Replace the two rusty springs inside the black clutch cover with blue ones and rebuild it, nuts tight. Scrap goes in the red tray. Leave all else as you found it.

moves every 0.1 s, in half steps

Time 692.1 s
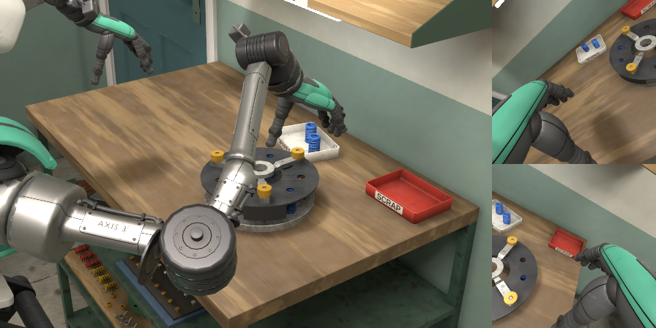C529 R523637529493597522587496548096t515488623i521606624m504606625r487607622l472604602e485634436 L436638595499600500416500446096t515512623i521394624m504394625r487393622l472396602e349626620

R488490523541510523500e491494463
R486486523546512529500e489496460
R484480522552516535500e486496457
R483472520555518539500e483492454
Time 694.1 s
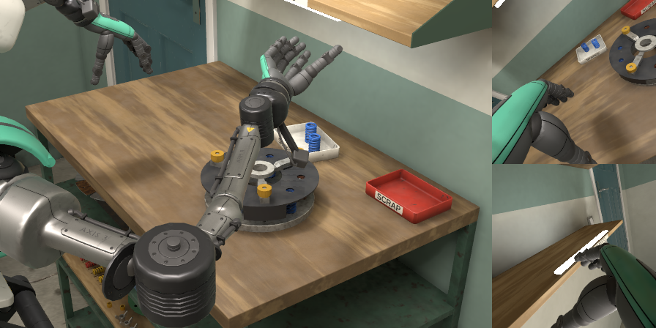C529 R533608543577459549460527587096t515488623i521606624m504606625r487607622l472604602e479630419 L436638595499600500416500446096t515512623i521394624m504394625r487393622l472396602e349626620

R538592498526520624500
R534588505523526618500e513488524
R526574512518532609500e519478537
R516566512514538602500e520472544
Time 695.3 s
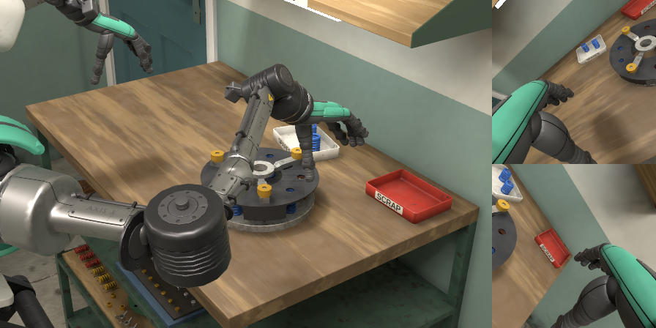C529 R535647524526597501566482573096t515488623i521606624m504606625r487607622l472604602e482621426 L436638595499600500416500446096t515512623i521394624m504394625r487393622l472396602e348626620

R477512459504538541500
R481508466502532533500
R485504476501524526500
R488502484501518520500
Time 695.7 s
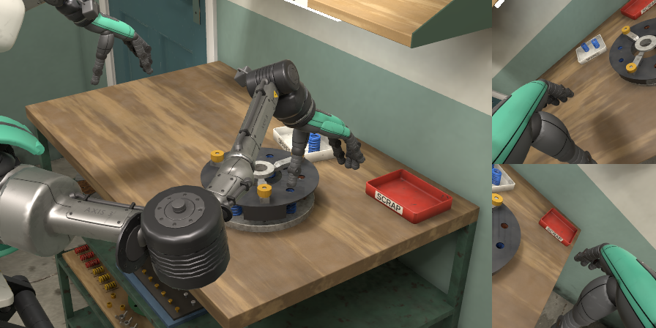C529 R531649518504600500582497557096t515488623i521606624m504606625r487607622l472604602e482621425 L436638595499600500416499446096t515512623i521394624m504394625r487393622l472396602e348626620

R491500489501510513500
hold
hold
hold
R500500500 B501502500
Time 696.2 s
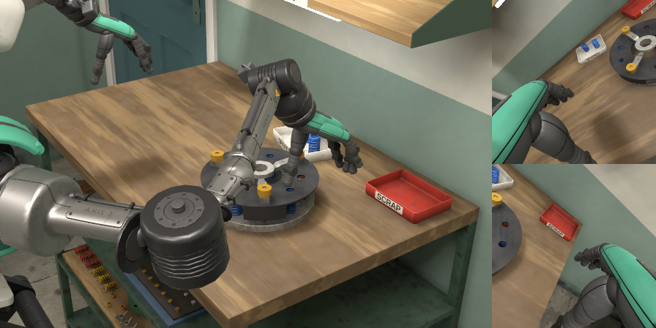C529 R530649517500600500584500554096t515488623i521606624m504606625r487607622l472604602e482621425 L436638595499600500416500446096t515512623i521394624m504394625r487393622l472396602e348626620

B505508500
B511519500
B518530500
B524541500
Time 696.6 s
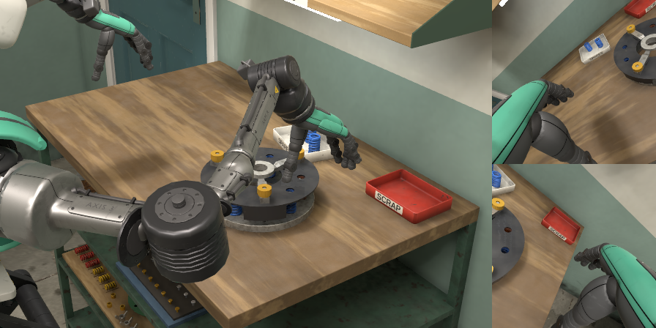C529 R530649523500600501584500555096t515488623i521606624m504606625r487607622l472604602e481621432 L436637601499600501416500446096t515512623i521394624m504394625r487393622l472396602e348626627

B530549501
B533555501
B535558501
B535559500
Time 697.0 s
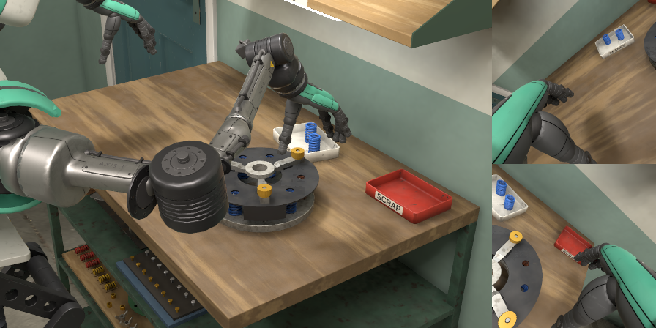C529 R529649550500600500584500555096t515488623i521606624m504606625r487607622l472604602e481621457 L435638628499600500416499446096t515512623i521394624m504394625r487393622l472396602e347626652

B535558500
B532554500
B528547501
B523538501
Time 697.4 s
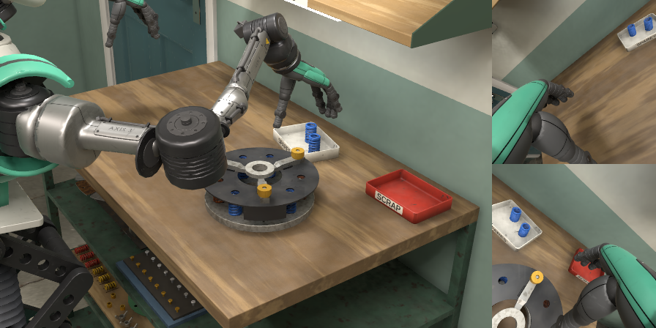C529 R528649576500600500584500555096t515488623i521606624m504606625r487607622l472604602e480621483 L434638654499600500416499446096t515512623i521394624m504394625r487393622l472396602e346626677

B517528501
B510517500
hold
hold
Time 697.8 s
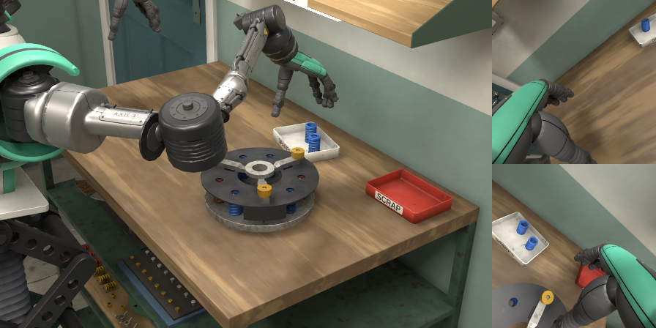C529 R528649586500600500584500555096t515488623i521606624m504606625r487607622l472604602e480621493 L434638664499600500416499446096t515512623i521394624m504394625r487393622l472396602e346626687

hold
hold
hold
hold
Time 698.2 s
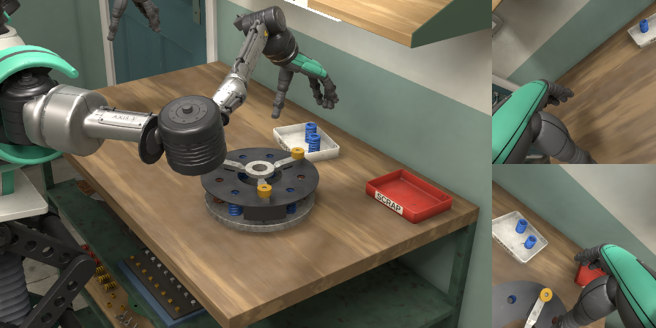C529 R528649584500600500584500555096t515488623i521606624m504606625r487607622l472604602e480621492 L434638662499600500416500446096t515512623i521394624m504394625r487393622l472396602e346626686

hold
hold
hold
hold
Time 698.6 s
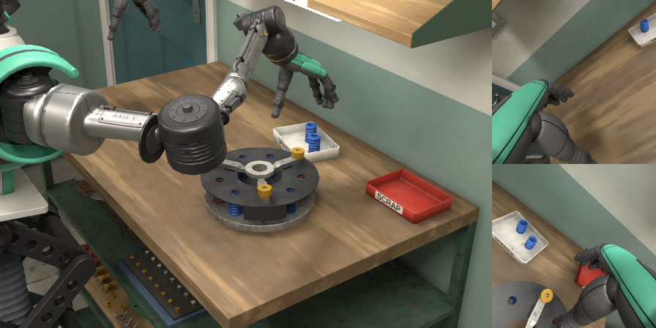C529 R528649584500600500584500555096t515488623i521606624m504606625r487607622l472604602e480621492 L434638662499600500416500446096t515512623i521394624m504394625r487393622l472396602e346626687

hold
hold
Ri501500500m501500500r500484501l500495502
Ri502500500r500456492l502471507
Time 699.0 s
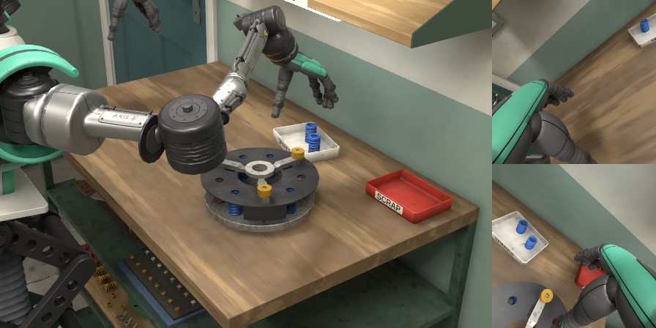C529 R528649585500600500584500555096t515488623i521606624m504606625r488603622l472603603e480621492 L434638662499600500416499446096t515512623i521394624m504394625r487393622l472396602e346626687

Ri502500500m502500500r502438465l506442491
Rr503452448l507441463
Rr502478457l505467455
Rl501493468
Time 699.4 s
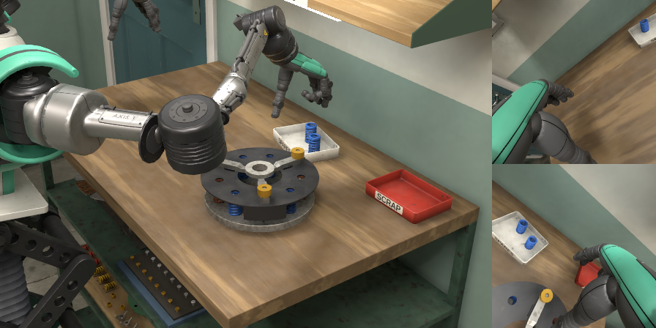C529 R528649585500600500584500555096t515488623i523606624m506606625r490540574l479538574e480621492 L434638662499600500416500446096t515512623i521394624m504394625r487393622l472396602e346626687

Rr500500495l500501489
R500500500500502500500t500501500i501495501m500498500r500501496l500500495 L500500500
R500506500500528500500t500507501i501490501m500493500 L511516498
R500516500499562498500t500511501i500486501m500488500 L527536495
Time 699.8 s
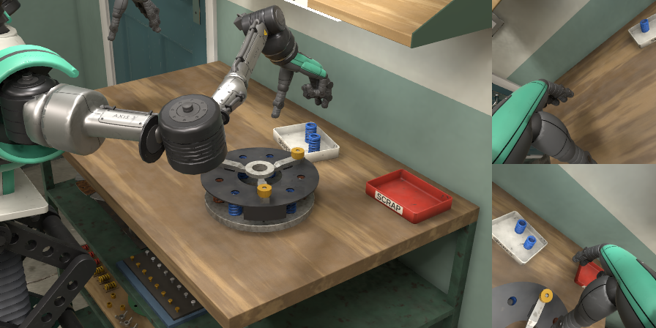C529 R528650584500600500587500550096t515490623i524600625m506604625r490540567l478539561e480621493 L434638662499600500416500446096t515512623i521394624m504394625r487393622l472396602e346626687

R500522500499586498500t500514501i500488500m500488500r500500499 L543558492
R501524502499592498500t500512500i500489500m500488500 L554570492
R501524502499594498500t500512500i500489500m500488500e518496572 L559578491
R500524500497594497500t500512500i500490500m500488500e515496578 L557576490
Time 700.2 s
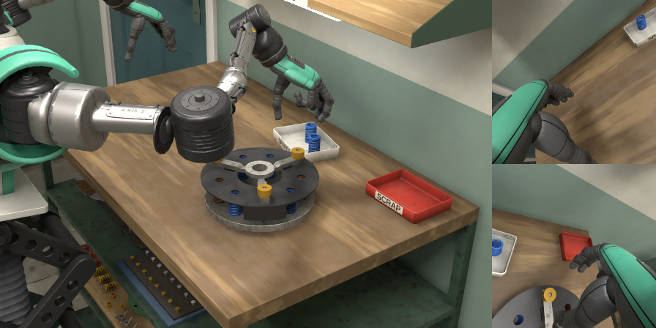C529 R528655585499600501600501491065t515506624i524585626m506588625r490540566l478539560e484621504 L444652661499600500416499446096t515512623i521394624m504394625r487393622l472396602e354632686

R500522500497592497500t500506500i500495500m500494500e512498580 L549564489500500497500
R500524500499592498500t500504500i500497500m500495500e507486584 L539550490
R500524500499592498500t500501500m500499500e502470581 L524532495
R502518499499592498500t501519498i499490499m500490498r500500498l501500498e495456579
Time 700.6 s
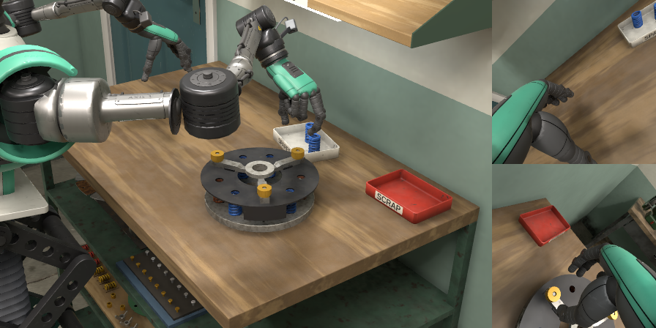C529 R528660585500600501574501433051t515513624i524579626m506580625r490540566l478539560e485618520 L453662659500600500416500446096t515512623i521394624m504394625r487393622l472396602e360637685

R500522497499592498500t500502500i500499500m500498500r501500500l501500499e490456583 L500502500
R502520499499592498500i500502500r500500501e483460581
R502522499499586498500r500500501l500500501e482474580
R500522500499576498500e481486570
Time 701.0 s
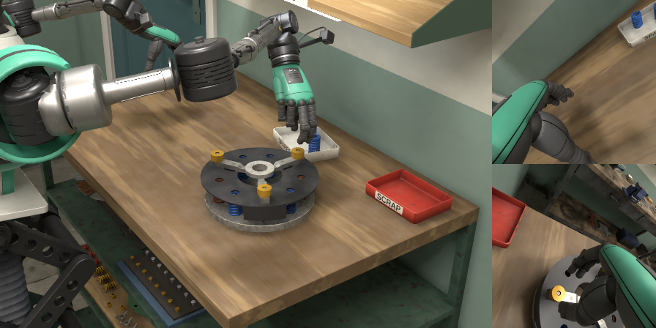C529 R528665585500600500521500402046t515516624i523578625m506578625r490540566l479539559e483611536 L453663659500600500416500446096t515512623i521394624m504394625r487393622l472396602e359637685

R500516500500550497500t500499500e488496545
Re496502517
hold
hold
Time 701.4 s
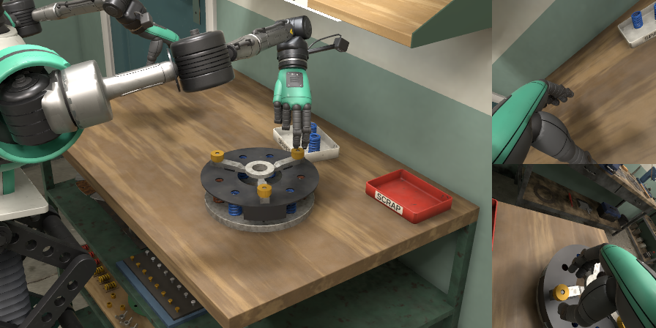C529 R528667585501600500499500400048t515515624i523578625m506578625r490540566l479539560e481610541 L453663659500600500416500446096t515512623i521394624m504394625r487393622l472396602e359637685

hold
R497514500t500505500i500496500m500495500e501498504
R496528501i500495500e498496504
R494534500t500505500i500495500m500495500e501504504
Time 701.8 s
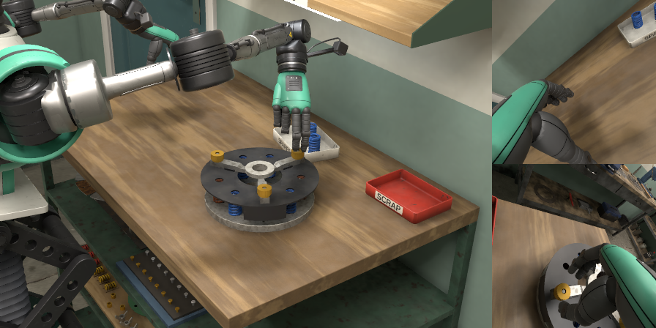C529 R528670585501600500499500400041t515518624i523575625m506575625r490540566l479539560e481610542 L453663659500600500416500446096t515512623i521394624m504394625r487393622l472396602e359637685

R497532500t500504500i500495500m500495500e501510502
R499526498t500504500i500495500m500495500e501508502
R499520498t500504500i500495500m500495500e501508502
Rt500504500i500495500m500495500
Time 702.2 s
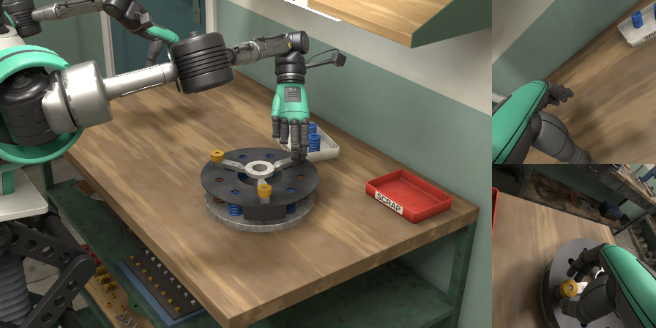C529 R528675585501600500499500400031t515523624i523569625m506569625r490540566l479539560e481612542 L453663659500600500416500446096t515512623i521394624m504394625r487393622l472396602e359637685

Rt500504500i500495500m500495500
R500500500500498500500t500504500i500495500m500495500
Rt500505500i500495500m500495500
R500500500500496500500t499500500i500495500m500495500
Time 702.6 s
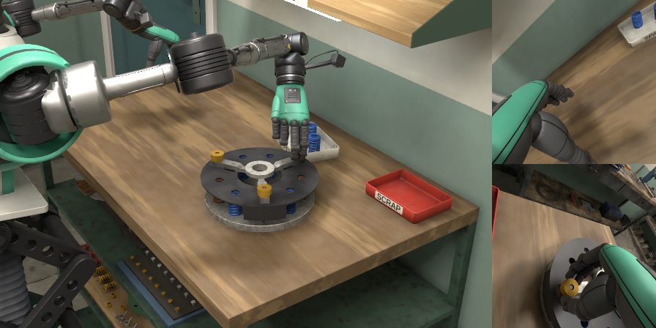C529 R528676585501600500500500400022t515527625i524564626m506563626r490540566l479539560e481612542 L453663659500600500416500446096t515512623i521394624m504394625r487393622l472396602e359637685

R500500500500492500500t500502499i500498499m500499499
R500500500501484502500t501510497i499495498m500496498r500500499l500500499
R500500500501470502500t502520494i499492497m500493496r500500497l501500497
R500498500498436501500t502524492i498488496m500490495
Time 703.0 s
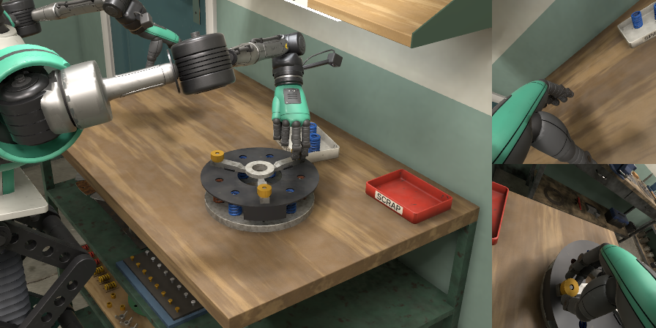C529 R527676585500600500511500401019t516528624i524563625m506562625r490540565l479539559e482611539 L453663659500600500416500446096t515512623i521394624m504394625r487393622l472396602e359637685

R500500497498402501500t502522493m500491496r500500497l501501497
R500500497501384502500r500500497l501500497
R500500497503380503500r500500497
R500500500500380503500r500500497l500500498e497480396
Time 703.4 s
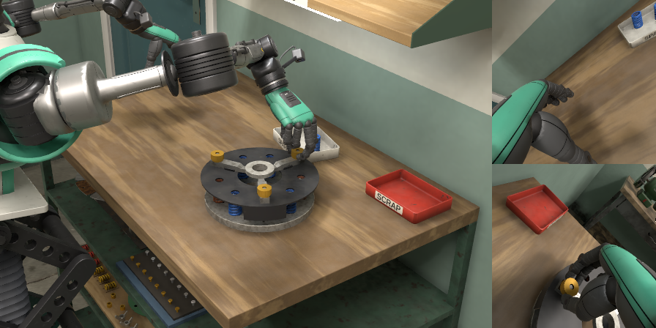C529 R528676585500600500575500434018t516529624i524563625m506561624r490540561l479539555e483606523 L453663659500600500416500446096t515512623i521394624m504394625r487393622l472396602e359637685

R500502500500380503500
R497502500501380502500r500501497l500500498e488506389
R497502500503380503500
R496504501501382504500l500501498e481518411
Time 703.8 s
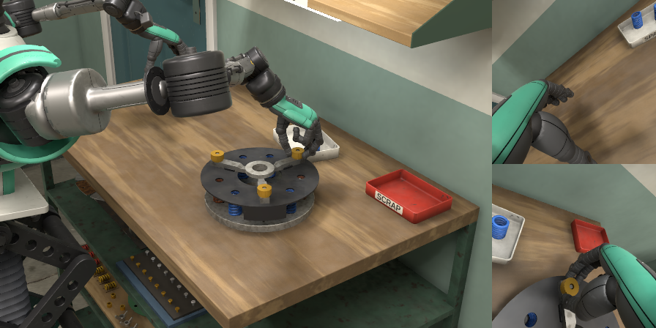C529 R528675585500600500599500511018t516529624i524564625m506561625r490541558l479539553e481606501 L453662659500600500416500446096t515512623i521394624m504394625r487393622l472396602e359637685

R496504501501388504500t501521493i498487496r499501498
R494504500501398504500 L498500501
R494506500503408503500
R494504500503414503500m499489496r500502499l500501499
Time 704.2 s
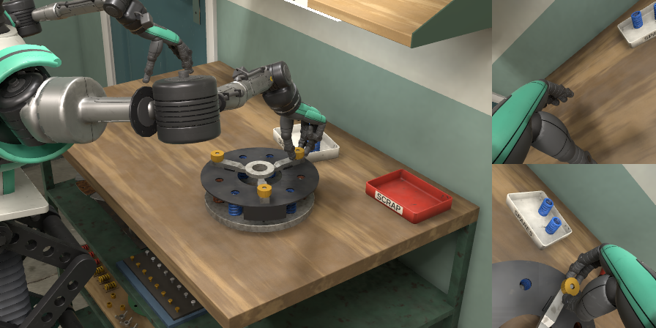C529 R528675585501600499567500574018t514530624i523564625m506562625r490541557l478540552e478610490 L453663659500600500416500446096t515512623i521394624m504394625r487393622l472396602e359637685

R494504500500416503500
R496504501500416503500e512544514
R496504501501414504500e517558525
R494504500500402506500
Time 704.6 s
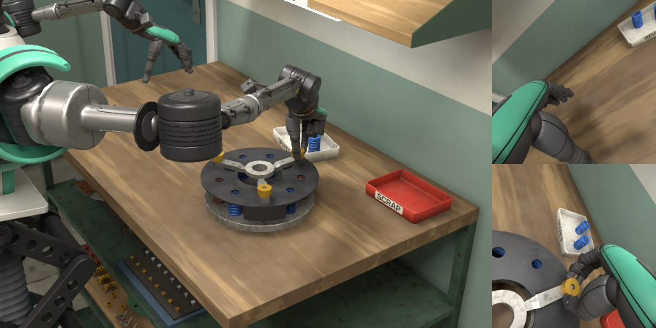C529 R528675585502600500515500599018t514529624i523563625m505562625r490543556l478541551e479618492 L453663659500600500416500446096t515512623i521394624m504394625r487393622l472396602e359637685

R494504500500388506500
R494502500500380506500t504521493
R494502500500378506500
R497500500498378504500
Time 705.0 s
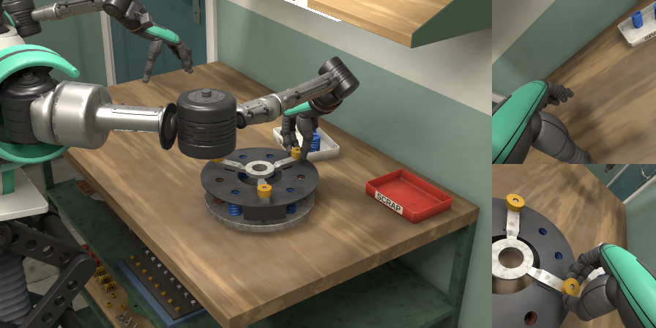C529 R528675585502600500441501581018t515529624i523563625m505561625r490543556l478541551e485624510 L453663659500600500416500446096t515512623i521394624m504394625r487393622l472396602e359637685

R497500500498384504500e497500667
R496498498498424504500
R496498498
R496500498498494501500
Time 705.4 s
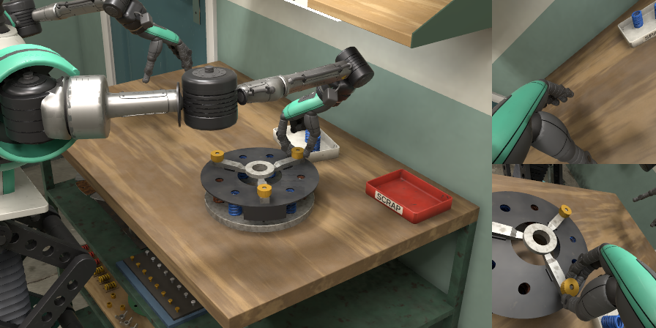C529 R528675585500600501407500538018t516529624i523563625m505561625r490543556l478541551e485624532 L453663659500600500416500446096t515512623i521394624m504394625r487393622l472396602e359637685

hold
hold
R497498497498504501500t501511497i499494498m500496498
R499496498498510501500t501500500i500501500m500499500
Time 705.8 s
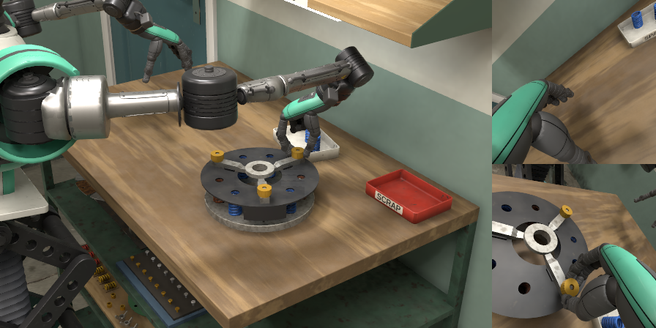C529 R528675585501600500407500538018t515528624i523563625m505561625r490543556l478541551e485624533 L453663659500600500416500446096t515512623i521394624m504394625r487393622l472396602e359637685

R499496498498518501500t500499500m500501500
R499496498500530500500t500499500i500502500m500501500
R499498498500564500500t501499500i500502500m500502500
R499500498500602500500t501498500i500503500m500502500e501492361
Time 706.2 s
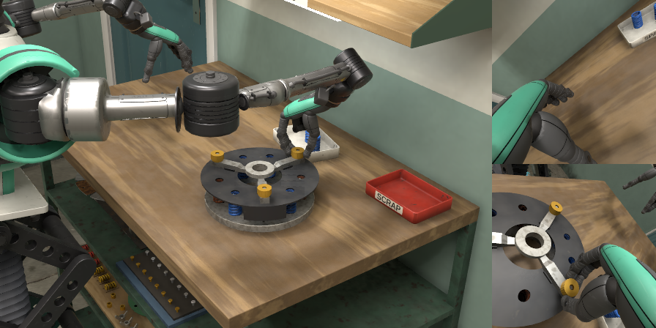C529 R528675585501600499418501558023t515526624i523566625m505563625r490543556l478541551e485624523 L453663659500600500416500446096t515512623i521394624m504394625r487393622l472396602e359637685

R497500497500624500500t501494500i500506500m500509500r500498504l500500502
R496500498502628499500t500495500m501509499r500499504l500499503
R496500501502618499500t499497500m501508499r500498507l501498506e472480392
R495498504502608499500m501502500l500499503
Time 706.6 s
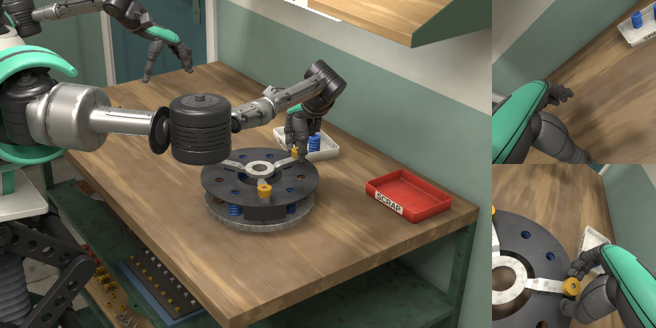C529 R528675584500600498488502599036t515521624i523571625m506573625r490541560l478540554e482621497 L453663658500600500416500446096t515512623i521394624m504394625r487393622l472396602e359637685

R497498503502600499500r500500503
R498500501502594499500t500501500m500498501r500500502l500500502
R500498500502590499500m500499500r500500502
R500498500500590497500
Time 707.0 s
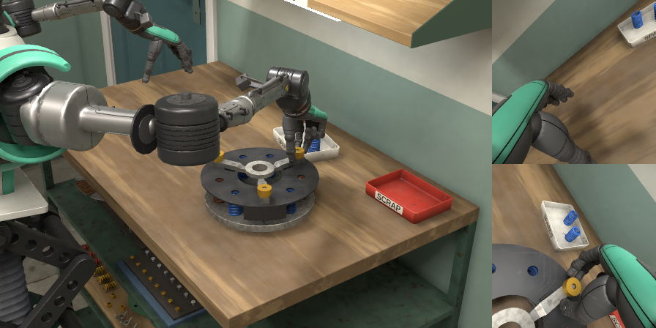C529 R528675585500600499551501586035t515522624i523572625m506572625r490541564l478540557e478617489 L453663659500600500416500446096t515512623i521394624m504394625r487393622l472396602e359637685

R500498500500594497500r500500502l501500502
R501500502500596497500
R501498502499606498500
R501498502499618498500e524480580
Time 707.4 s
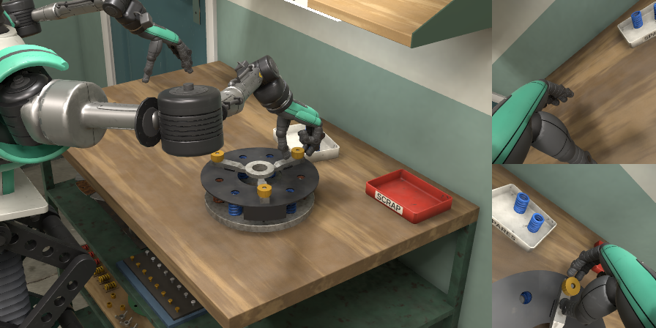C529 R527675585499600500593500536035t515522624i523572625m506572625r490541566l479540559e480615494 L453663659500600500416500446096t515512623i521394624m504394625r487393622l472396602e359637685

R503498500497628497500
R503498500497630497500e522486619
R500498500496630498500
R500500500496630498500
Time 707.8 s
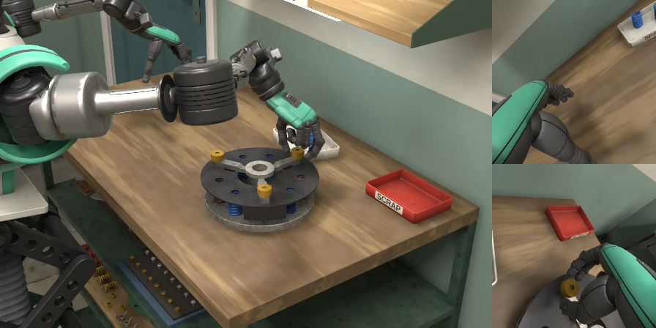C529 R528675585500600501587500451035t515522624i523572625m506572625r490541566l479540559e484612515 L453663659500600500416500446096t515512623i521394624m504394625r487393622l472396602e359637685

R497502500497630500500e498512619
R497504500497626500500e485496614
R496500501497588500500
R496498501500540500500
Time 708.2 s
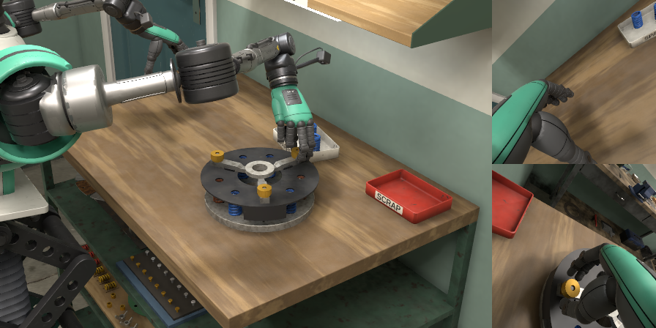C529 R528676585501600500526500403035t515522624i523572625m506572625r490541566l479540559e483613535 L453663659500600500416500446096t515512623i521394624m504394625r487393622l472396602e359637685

R497498500500510500500
R500498497
hold
Rt500504500i500495500m500496500
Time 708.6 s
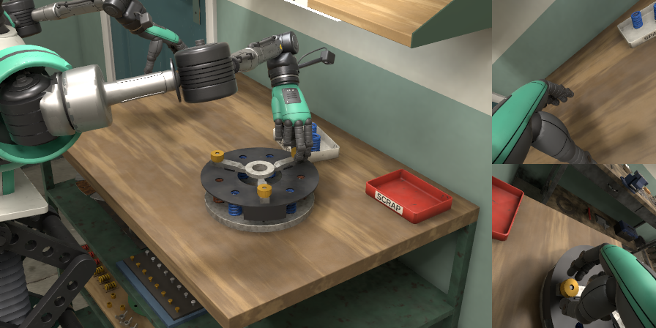C529 R528675585501600500521500402035t515522624i523572625m506572625r490541566l479540559e483613536 L453663659500600500416500446096t515512623i521394624m504394625r487393622l472396602e359637685

R500500500500498500500t500505500m500495500
Ri500495500
R500500497500498500500t500504500i500495500m500495500
Rt500499500i500495500m500495500
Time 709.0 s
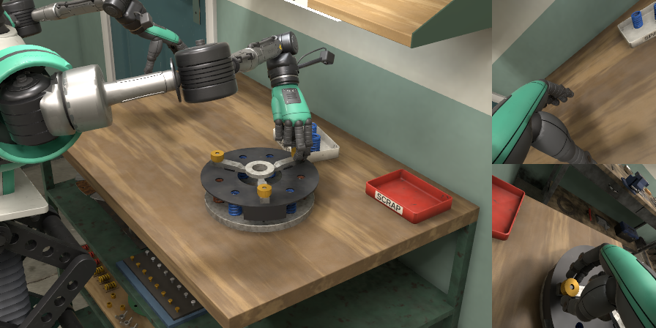C529 R528676585500600500522500403025t515526624i523566626m506567625r490541566l479540559e483613536 L453663659500600500416500446096t515512623i521394624m504394625r487393622l472396602e359637685

R500500497500498500500t500499500i500495500m500495500
R502500499500496500500i500499500m500495500
R500500500501494502500m500495500
R500500500501490502500t500502500i500498500m501500500
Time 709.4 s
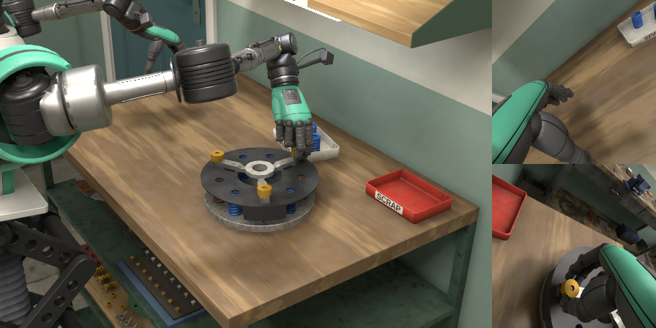C529 R528676584500600500525500403023t515524625i523563626m506561626r490541566l479540559e483613535 L453663659500600500416500446096t515512623i521394624m504394625r487393622l472396602e359637685

R498500501500482500500t501510498i500494498m500497498r500500499e499484490
R500500500500460500500t502518495i499490497m499494496r500500497l500500498
R500498500501422502500t502524492i498488496m499490495
R502498499500390503500t501517495i498490497m500492497r500500497l501500497
